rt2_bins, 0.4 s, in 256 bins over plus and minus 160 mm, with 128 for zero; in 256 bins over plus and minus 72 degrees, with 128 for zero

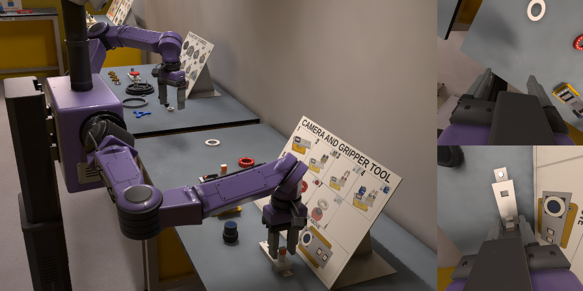R 403 -554 46, 0 0 -100, 100 -7 0, 38. L 381 180 196, 0 0 -100, 43 -90 0, 80. Base. Camera -124 -1328 723, 38 83 -40, 91 -41 1

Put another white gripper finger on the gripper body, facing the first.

0 128 129 128 128 128 128 255 128 128 128 128 128 128 39 128 128 128
